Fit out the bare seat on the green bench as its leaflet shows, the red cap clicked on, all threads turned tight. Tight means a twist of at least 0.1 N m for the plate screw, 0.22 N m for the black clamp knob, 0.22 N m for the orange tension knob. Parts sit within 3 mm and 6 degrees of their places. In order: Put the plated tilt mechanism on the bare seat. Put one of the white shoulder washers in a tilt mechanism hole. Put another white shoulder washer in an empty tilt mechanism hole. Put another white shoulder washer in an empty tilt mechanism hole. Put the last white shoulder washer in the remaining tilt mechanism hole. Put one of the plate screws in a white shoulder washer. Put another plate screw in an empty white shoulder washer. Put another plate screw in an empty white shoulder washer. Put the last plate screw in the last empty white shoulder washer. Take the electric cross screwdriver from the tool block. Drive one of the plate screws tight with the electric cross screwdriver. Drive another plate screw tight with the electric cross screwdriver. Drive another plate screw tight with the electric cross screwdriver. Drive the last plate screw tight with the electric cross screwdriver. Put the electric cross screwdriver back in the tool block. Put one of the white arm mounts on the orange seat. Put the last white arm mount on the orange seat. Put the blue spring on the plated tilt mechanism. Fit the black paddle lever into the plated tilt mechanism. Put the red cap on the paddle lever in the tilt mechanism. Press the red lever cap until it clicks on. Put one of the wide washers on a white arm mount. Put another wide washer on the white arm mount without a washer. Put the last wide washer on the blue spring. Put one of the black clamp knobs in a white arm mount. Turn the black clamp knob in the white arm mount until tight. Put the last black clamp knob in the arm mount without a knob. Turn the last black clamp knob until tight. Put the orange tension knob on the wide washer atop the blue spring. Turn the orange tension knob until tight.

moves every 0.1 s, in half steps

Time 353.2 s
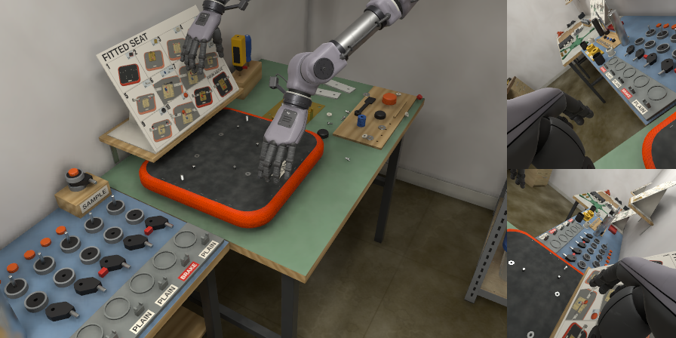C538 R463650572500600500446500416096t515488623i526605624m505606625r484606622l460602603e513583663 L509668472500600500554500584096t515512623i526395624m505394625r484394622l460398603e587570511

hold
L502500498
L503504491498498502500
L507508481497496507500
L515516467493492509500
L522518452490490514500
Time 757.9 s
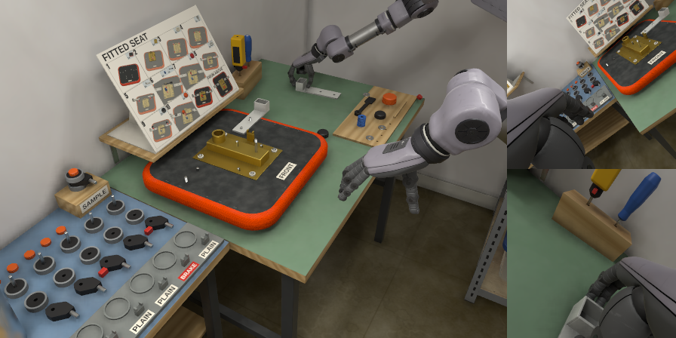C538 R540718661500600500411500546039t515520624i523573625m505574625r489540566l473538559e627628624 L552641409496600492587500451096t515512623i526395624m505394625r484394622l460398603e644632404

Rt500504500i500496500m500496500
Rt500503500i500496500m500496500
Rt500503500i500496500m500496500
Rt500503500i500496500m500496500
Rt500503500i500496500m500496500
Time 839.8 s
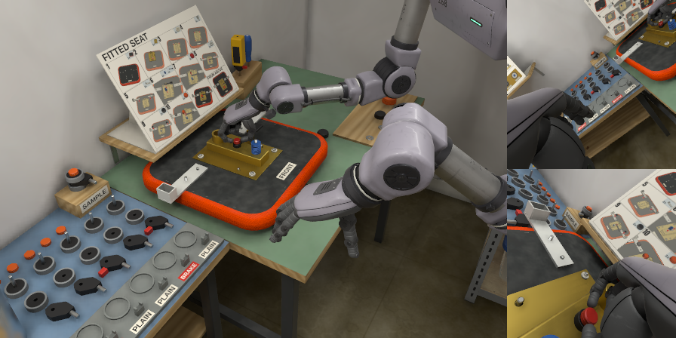C538 R481698537492600503400492506012t515526608i522563610m505544569r489541561l473538555e590650539 L522641385496600492587500450096t515512623i526395624m505394625r484394622l460398603e614632380

Rt500498500m500500504r500499503l500499503
Rm500500504r500499504
R500494500t500501500m500500503l500500502
R502476502i500500499m500500502r500500502l500500501
R511462504500494500500l500500501
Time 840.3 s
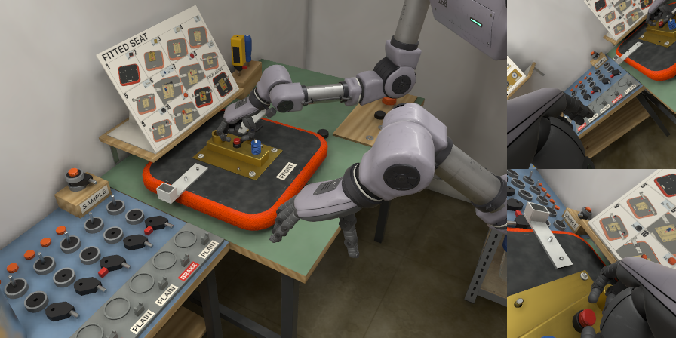C538 R481696537492600503400492506016t515525608i523568610m505543573r489540565l473538559e590650539 L522641385496600492587500450096t515512623i526395624m505394625r484394622l460398603e614632380

R532464511500482498500
R554476519500470498500
R565488523500464498500
R565496523498462498500
R565500521498462498500
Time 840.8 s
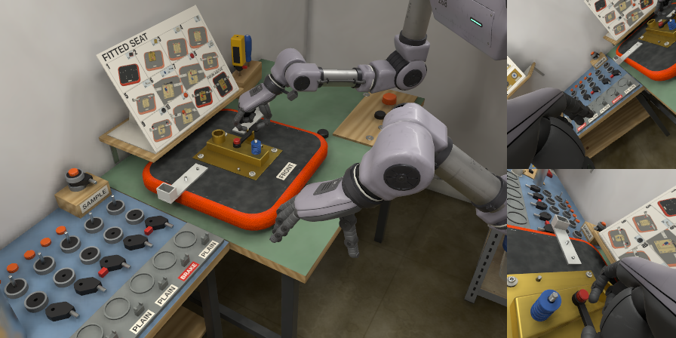C538 R494690541492600501402493480016t515525608i523568609m505543574r489540566l473538559e602650553 L522641385496600493587500450096t515512623i526395624m505394625r484394622l460398603e614632380

R567502521500462498500
R567504521500462498500
R565506523498462498500
R565508523498462498500
R565510523500462498500
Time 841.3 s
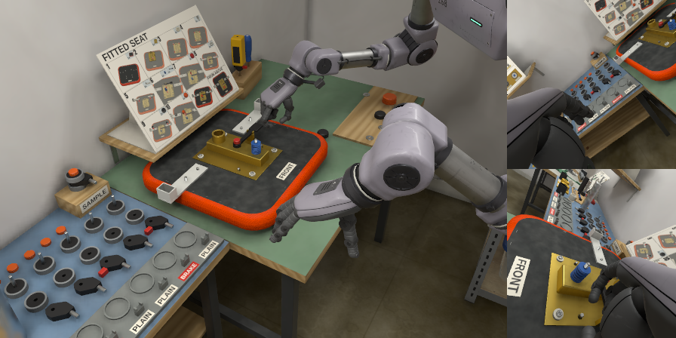C538 R512691547493600499415494448016t515525608i523568609m505543574r489540566l473538559e614642576 L522641385496600493587500450096t515512623i526395624m505394625r484394622l460398603e614632380

R565512521500462498500
R563512524498464498500
R563512524498464498500
R565512523500462498500
R565512523500462498500
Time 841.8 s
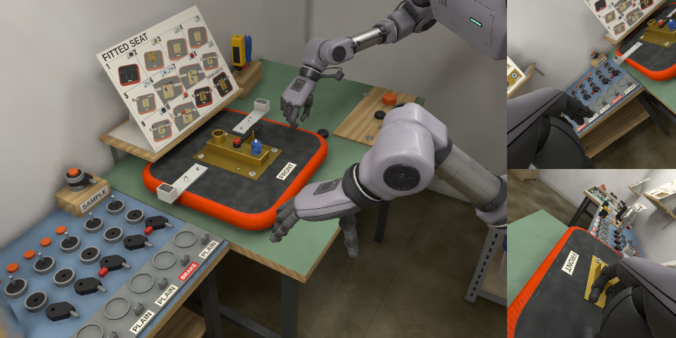C538 R529694552495600497438494422016t515525608i523568609m505543574r489540566l473538559e619626598 L522641385496600493587500450096t515512623i526395624m505394625r484394622l460398603e614632380

R565514523500462498500
R563514524500464498500
R565516521500464498500
R563516524500462498500
R563516524499462496500
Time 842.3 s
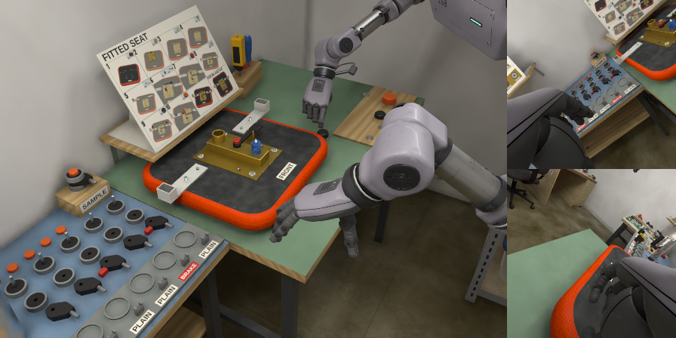C538 R547698558497600496468495405016t515525608i523568609m505543574r489540566l473538559e618610612 L522641385496600493587500450096t515512623i526395624m505394625r484394622l460398603e614632380

R565516523502462498500
R565516521502464498500
R564516519500464498500
R563516522500462498500
R563518522502462498500
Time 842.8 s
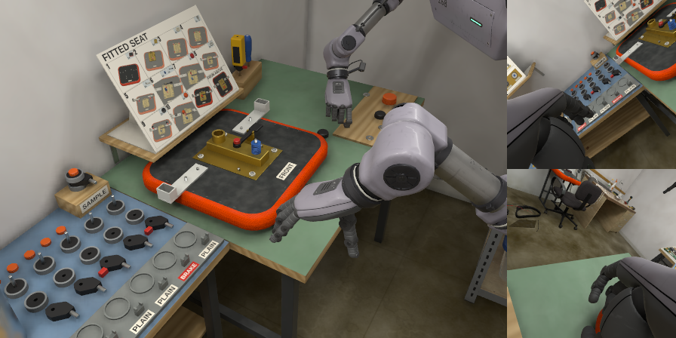C538 R564702563500600496503496400016t515525608i523568609m505543574r489540566l473538559e617603617 L522641385496600492587500450096t515512623i526395624m505394625r484394622l460398603e614632380

R565518521502464498500
R564520519502464498500
R560520520502464498500
R556520519500468498500
R545518515500474500500
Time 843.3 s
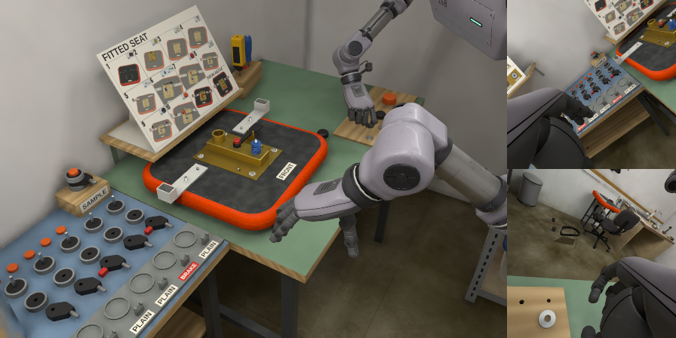C538 R581707568502600497535496406016t515525608i523568609m505543574r489540566l473538559e622604615 L522641385496600492587500450096t515512623i526395624m505394625r484394622l460398603e614632380

R530516511502482500500
R519512505502490500500
R509508503500494500500
R505504503
hold
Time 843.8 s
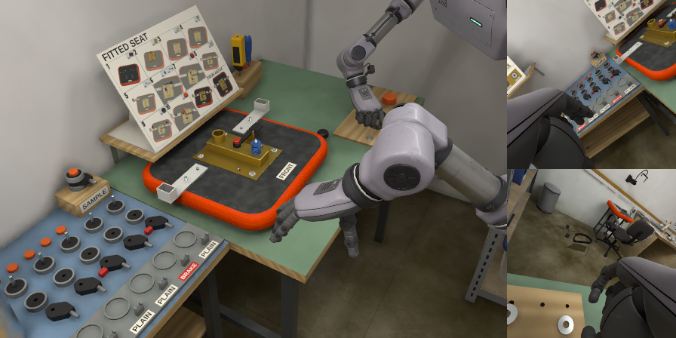C538 R586710570502600497544497410016t515525608i523568609m505543574r489540566l473538559e626607612 L522641385496600492587500450096t515512623i526395624m505394625r484394622l460398603e614632380

R500500500
hold
hold
R502520502t500497500i500503500
R507540503502500498500t500496500i500504500
R510548500
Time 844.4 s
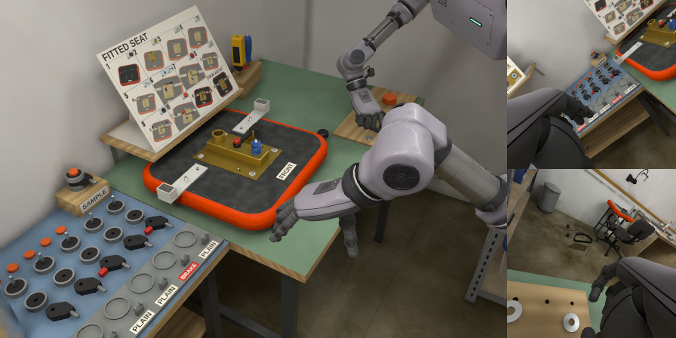C538 R587714571502600498544497410019t515523608i523571609m505543574r489540566l473538559e628612608 L522641385496600492587500450096t515512623i526395624m505394625r484394622l460398603e614632380

R508546501
R505538503500498500500
R502526502
R500514500
hold
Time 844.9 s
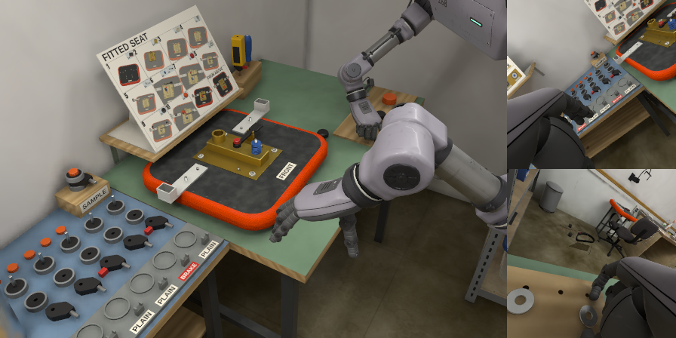C538 R588723571503600498545496411021t515521608i523572609m505543574r489540566l473538559e630620600 L522641385496600492587500450096t515512623i526395624m505394625r484394622l460398603e614632380

Rt500499501
hold
Rt500501501i500499500
Rt500504501i500495500
hold
Ri500495500
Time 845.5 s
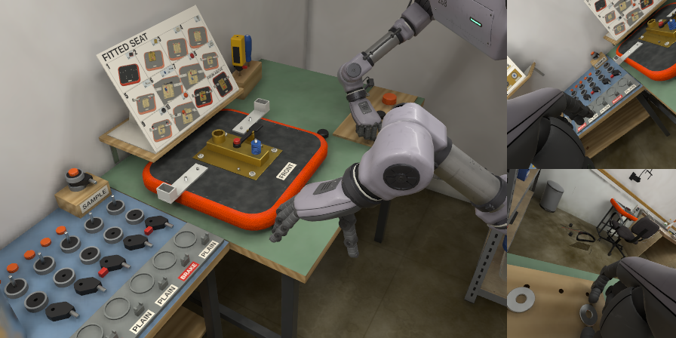C538 R588723571503600498545497411017t516524608i523568609m505543574r489540566l473538559e630620600 L522641385496600493587500450096t515512623i526395624m505394625r484394622l460398603e614632380

Ri500495500
Rt500502500i500495500
Rt500502500i500495500
Rt500503500i500495500
Rt500504500i500495500
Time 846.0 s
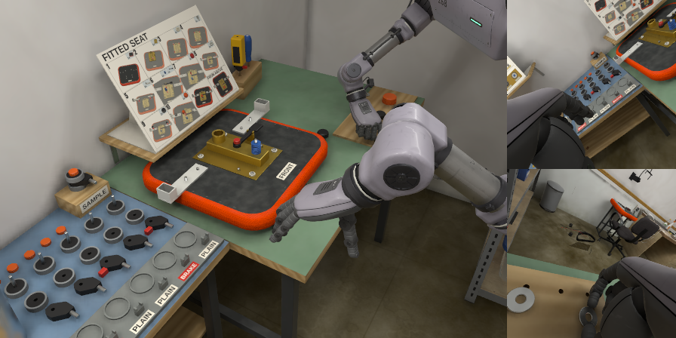C538 R588723571503600498545497411011t516526608i522560610m505543574r489540566l473538559e630620600 L522641385496600492587500450096t515512623i526395624m505394625r484394622l460398603e614632380

Rt500504501i500495500
Rt500501500i500498499
Rt500502499m500500497r500500498l500500498
Rr500500497
Rm500500497l500500497
Rt500501500m500500497r500500497
hold
Rm500500498r500501498l500501499
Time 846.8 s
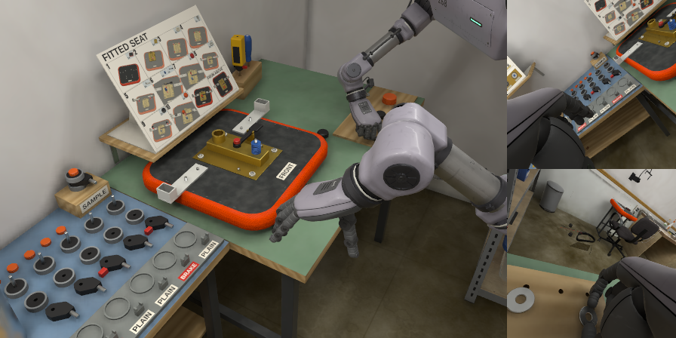C538 R588723571503600498545497411010t516527608i522561610m505544569r489540561l473538556e630620600 L522641385496600492587500450096t515512623i526395624m505394625r484394622l460398603e614632380

R502500498
R502494498
R500484498
R491470497500502500500t500503500i500496499
R481458493500506500500t500503499
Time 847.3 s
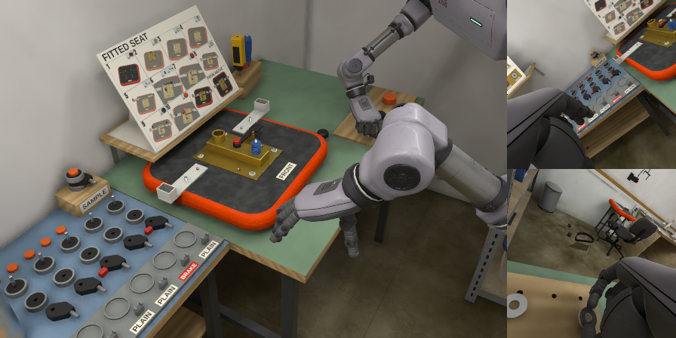C538 R587718570503600498544497410010t515527609i522560610m505544568r488541560l473539555e629617603 L522641385496600492587500450096t515512623i526395624m505394625r484394622l460398603e614632380

R458450481500514500500
R434446469500522500500
R416448462500526500500
R410452461498528500500
R405456458498530500500
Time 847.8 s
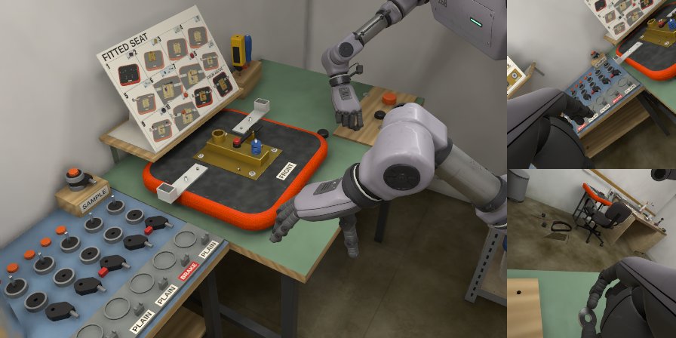C538 R567704562503600497523497403010t515527609i522560610m505544568r488541560l473539555e621612610 L522641385496600492587500450096t515512623i526395624m505394625r484394622l460398603e614632380

R403458458500530500500
R403462456500532502500
R405464456500530502500
R403464456498530500500
R401466454498532500500
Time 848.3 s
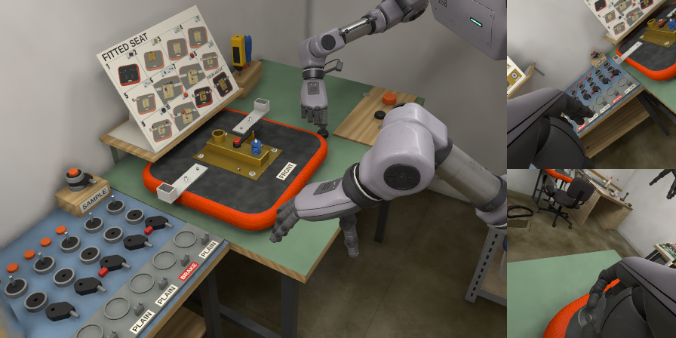C538 R541694550502600496495497400010t515527609i522560610m505544568r488541560l473539555e612623604 L522641385496600492587500450096t515512623i526395624m505394625r484394622l460398603e614632380

R401470456500532502500
R403472456502532502500
R401474454500532502500
R401474454500530502500
R399476455500530502500
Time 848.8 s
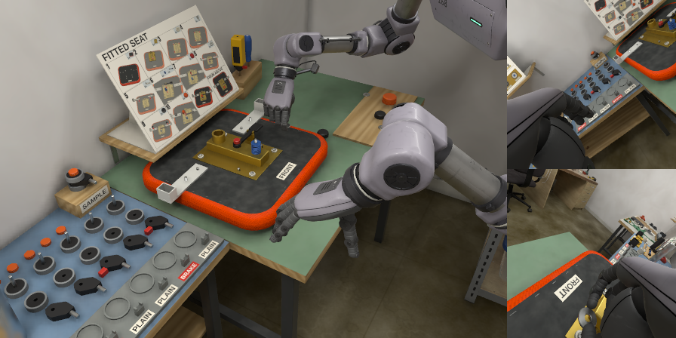C538 R514687538500600496466497406010t515527609i522560610m505544568r488541560l473539555e599639584 L522641385496600492587500450096t515512623i526395624m505394625r484394622l460398603e614632380

R399478455502532500500
R401482456502532500500
R399484455500532502500
R399488455500532502500
R397490455502532502500
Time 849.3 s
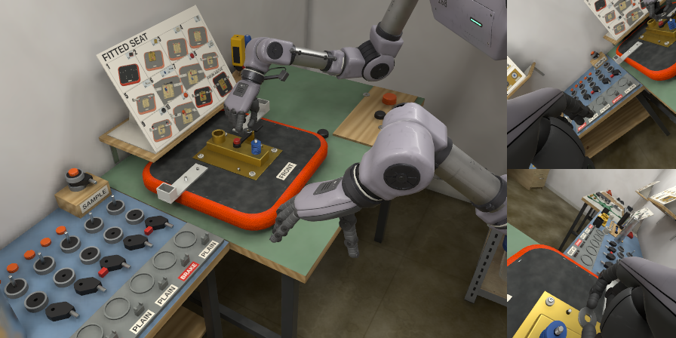C538 R486682526500600496440497420010t515527609i522560610m505544568r488541560l473539555e580647558 L522641385496600492587500450096t515512623i526395624m505394625r484394622l460398603e614632380

R399494455502532502500
R396500453502534502500
R399508455502532502500
R401516456502532502500
R403530458503532504500
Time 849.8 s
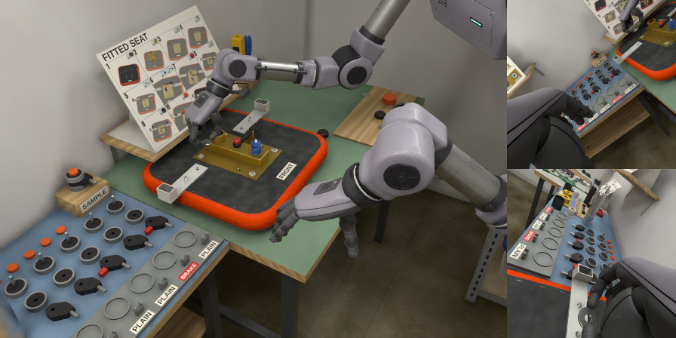C538 R459684514500600497419498442010t515527609i522560610m505544568r488541560l473539555e559641537 L522641385496600492587500450096t515512623i526395624m505394625r484394622l460398603e614632380

R410544459503530504500
R429560468503522504500
R452566480502514502500
R479558494500510502500
R494540499
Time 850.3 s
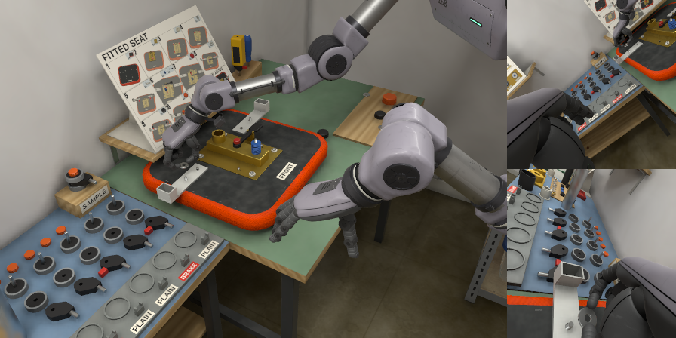C538 R445697508499600497411497455010t515527609i522560610m505544568r488541560l473539555e544629527 L522641385496600492587500450096t515512623i526395624m505394625r484394622l460398603e614632380

R500526502
R498514502
hold
hold
hold
hold
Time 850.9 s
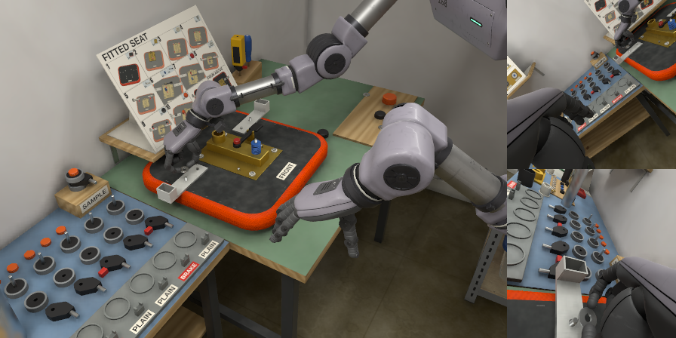C538 R444700508498600497411497455010t515527609i522560610m505544568r488541560l473539555e543628527 L522641385496600492587500450096t515512623i526395624m505394625r484394622l460398603e614632380

R503516493
R504530489
R504528489
R502520498
R500516500
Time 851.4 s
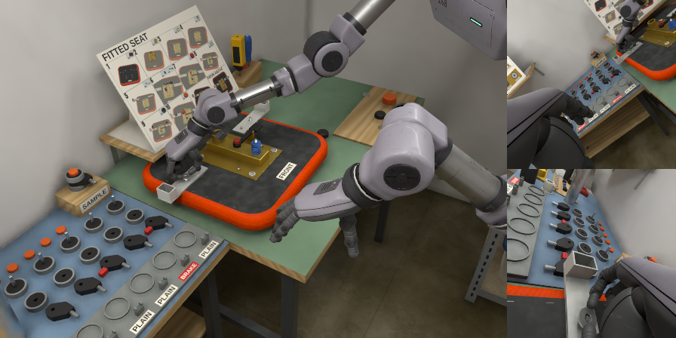C538 R445705506498600497411497455010t515527609i522560610m505544568r488541560l473539555e540625526 L522641385496600492587500450096t515512623i526395624m505394625r484394622l460398603e614632380

R500516502
R500510500
hold
hold
Rt501502499i500497499
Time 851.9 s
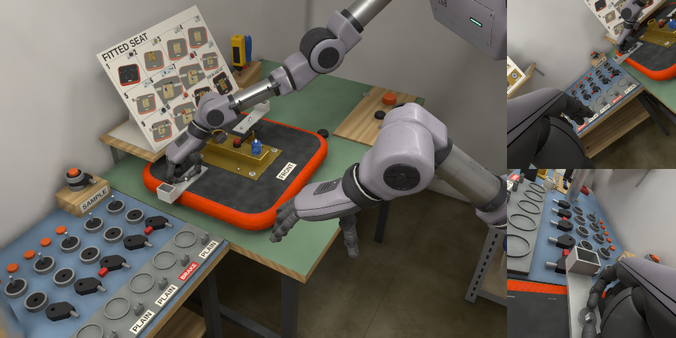C538 R445708507498600497411497455010t515527608i522560610m505544568r488541560l473539555e538623525 L522641385496600492587500450096t515512623i526395624m505394625r484394622l460398603e614632380

Rt500501500i500499500
Rt500499500i500501500
hold
Rt500498500i500502500
Rt500497500i500506500m500500502r500499502l500500502
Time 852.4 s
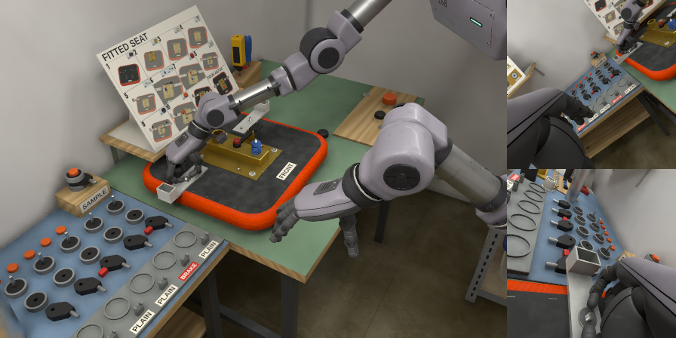C538 R445708507498600497411497455012t515526609i522562610m505544568r488541560l473539555e538623525 L522641385496600492587500450096t515512623i526395624m505394625r484394622l460398603e614632380

Rt500494500i501509499m500500504r500499504l500499503
Rt500494500i501509499m500500505r500499504l500499503
Rt500497500r500500503
Rt500501500i500502500r500500502l500500501
R500496500m500500501l500500501
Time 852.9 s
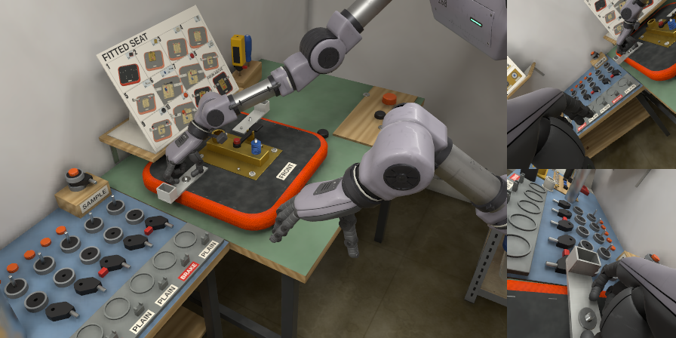C538 R445708507498600497411497455022t515521608i523571610m505543574r489540566l473538559e538623525 L522641385496600492587500450096t515512623i526395624m505394625r484394622l460398603e614632380

R500480502
R507464505
R525454516500496500500
R544450529500494500500
R562454544500490500500
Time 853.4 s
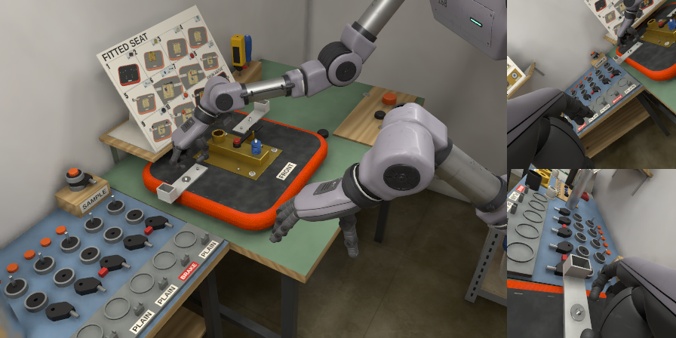C538 R452697511497600498412497453021t515522608i523571610m505543574r489540566l473538559e550634529 L522641385496600493587500450096t515512623i526395624m505394625r484394622l460398603e614632380

R574460552500488500500
R581470557500488498500
R583476559500488498500
R583480559500488498500
R588482560500486498500
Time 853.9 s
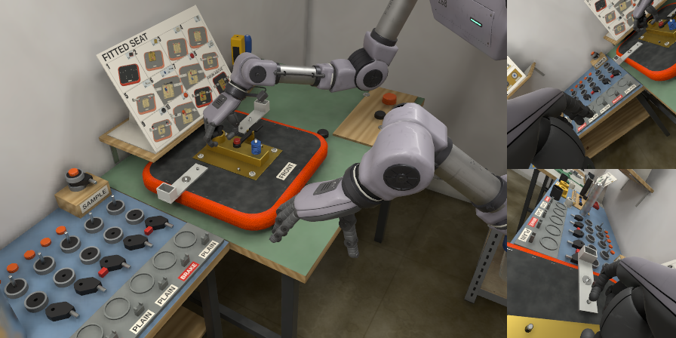C538 R474689526497600498418497444021t515522608i523571610m505543574r489540566l473538559e572646544 L522641385496600493587500450096t515512623i526395624m505394625r484394622l460398603e614632380

R586488560500486498500
R586492562500486498500
R586498560498488498500
R586502560498488500500
R581510557500488498500
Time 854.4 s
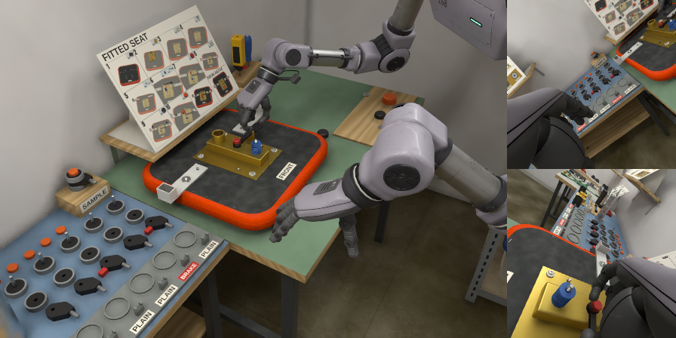C538 R497688542497600498425497434020t515522608i523571610m505543574r489540566l473538559e593646569 L522641385496600493587500450096t515512623i526395624m505394625r484394622l460398603e614632380

R570516551500488498500
R549522536
R532528523498496500500
R516524509
R505510503
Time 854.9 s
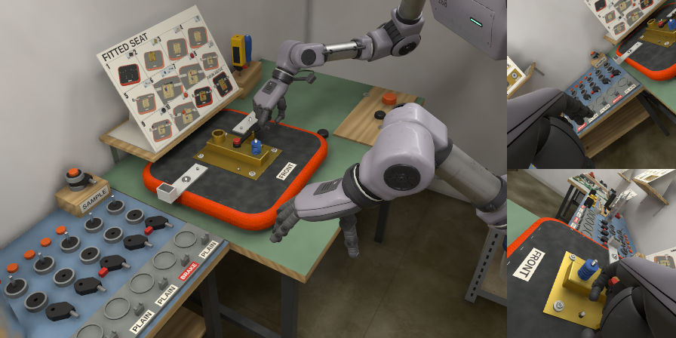C538 R507693549498600497428496431020t515522608i523571610m505543574r489540566l473538559e603640583 L522641385496600492587500450096t515512623i526395624m505394625r484394622l460398603e614632380

hold
hold
hold
B495501493
B483504478
B470508460
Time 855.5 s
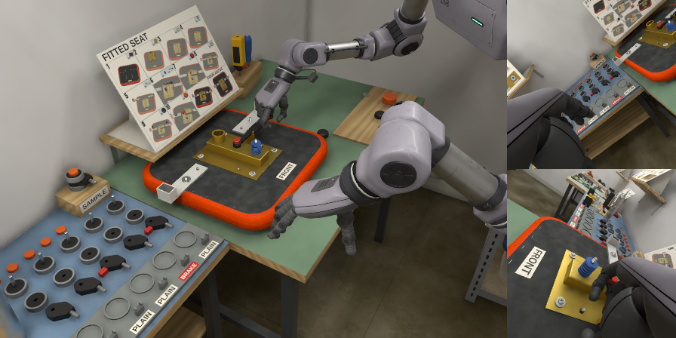C538 R510693551498600497426496432020t515522608i523571610m505543574r489540566l473538559e608640583 L521640387495600493585500448096t515512623i526395624m505394625r484394622l460398603e614632380

B460511446
B456511441
B457511443
B464509453
B475507466
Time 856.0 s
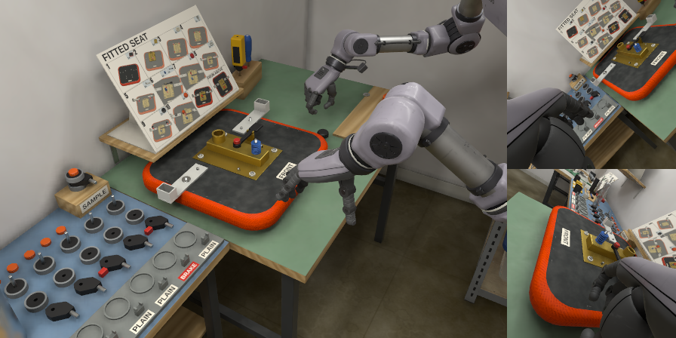C538 R549693570497600497414497448020t515522608i523571610m505543574r489540566l473538559e650640582 L526641407494600493573500432096t515512623i526395624m505394625r484394622l460398603e614632382

hold
hold
hold
hold
hold
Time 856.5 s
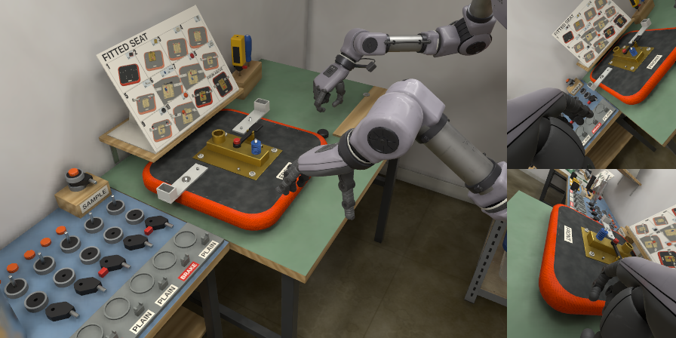C538 R553693571497600498413496451020t515522608i523571610m505543574r489540566l473538559e654640581 L526641409494600494572500430096t515512623i526395624m505394625r484394622l460398603e614632381

hold
hold
R522506508500498500500t500499500i500501500
R547514516500494500500
R572522528500490500500
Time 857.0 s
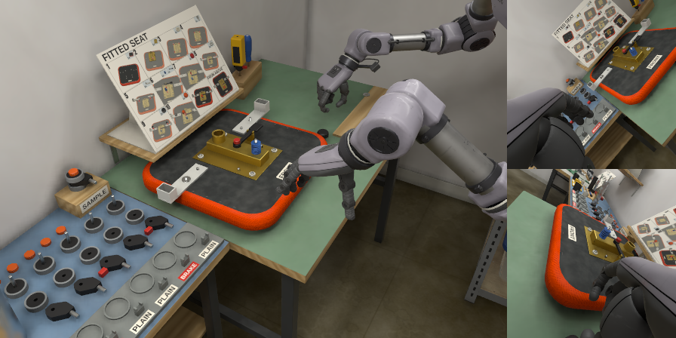C538 R557695573497600498414497449021t515521608i523572610m505543574r489540566l473538559e658637584 L526641409494600494572500430096t515512623i526395624m505394625r484394622l460398603e614632381

R587526534500488500500
R596528536500488500500
R598530536500488500500
R598532538500488500500
R594532537498490498500
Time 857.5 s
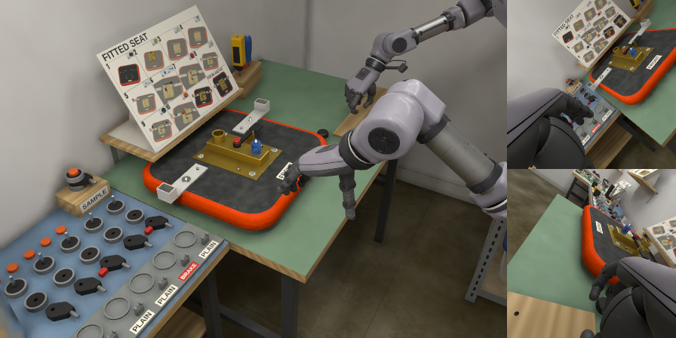C538 R583702582497600498420497440022t515521608i523572610m505543574r489540566l473538559e673617602 L526641409494600494572500430096t515512623i526395624m505394625r484394622l460398603e614632381

R583530532498490498500
R572530528500490500500
R550524518
R530518509
R513510504500498498500
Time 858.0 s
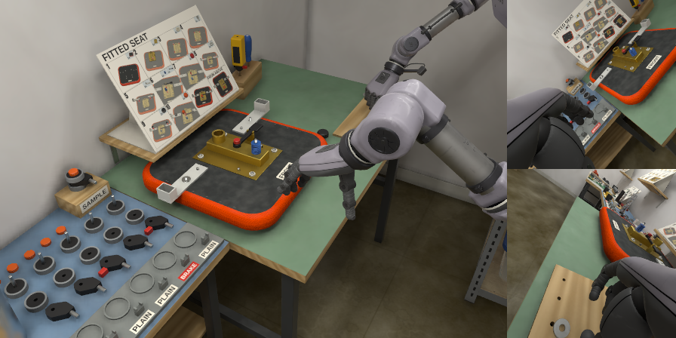C538 R599709588497600497424496435022t515521608i523572610m505543574r489540566l473538559e676606608 L526641409494600494572500430096t515512623i526395624m505394625r484394622l460398603e614632381

R507506503
hold
hold
hold
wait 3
R498500500
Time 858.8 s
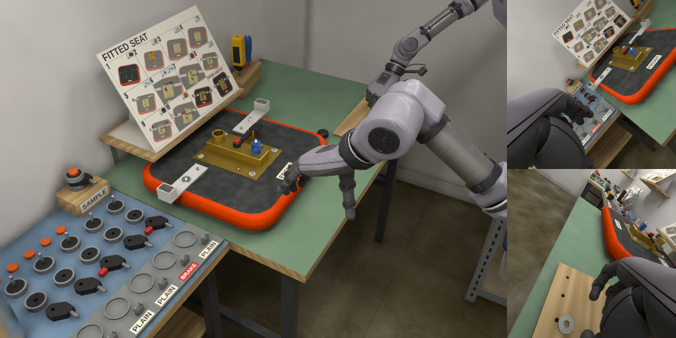C538 R600710589498600497425497434022t515521608i523572610m505543574r489540566l473538559e676606608 L526641409494600494572500430096t515512623i526395624m505394625r484394622l460398603e614632381

hold
hold
hold
R501520496
R505540493500498500500
R506548489
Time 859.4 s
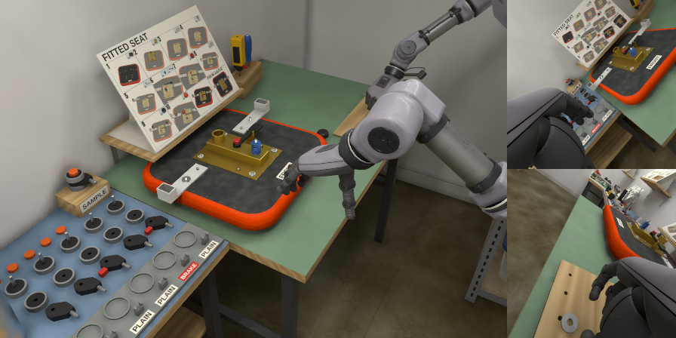C538 R600714588498600497425497434022t515521608i523572610m505543574r489540566l473538559e677612604 L526641409494600494572500430096t515512623i526395624m505394625r484394622l460398603e614632381

R505546491
R503538495
R502528498
R500514500500500500500
hold
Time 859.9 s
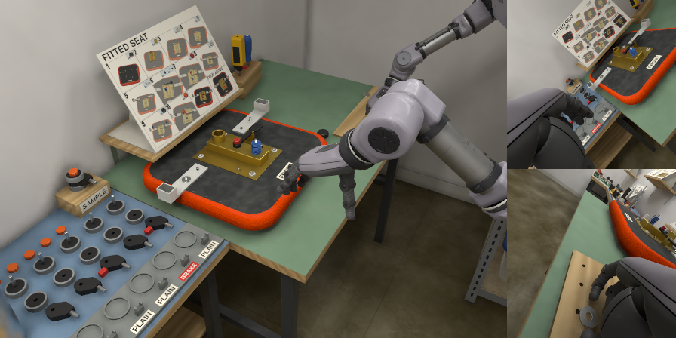C538 R601723587498600497425497433022t515521608i523572610m505543574r489540566l473538559e677620597 L526641409494600494572500430096t515512623i526395624m505394625r484394622l460398603e614632381

R500502500
Rt500499501
Rt500502501i500498500
Rt500505501i499495500
hold
Ri500495500
Ri500495500
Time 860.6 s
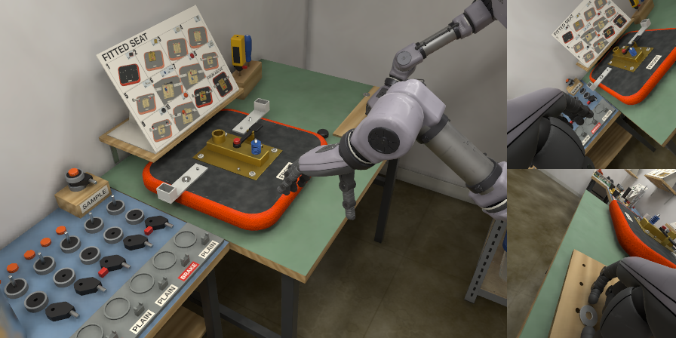C538 R601723587498600497425497433015t515525608i523566610m505543574r489540566l473538559e677620597 L526641410494600494572500430096t515512623i526395624m505394625r484394622l460398603e614632381

Ri500495500
Rt500502500i500495500
Rt500503500i500495500
Rt500504500i500495500
Rt500500501i500499499
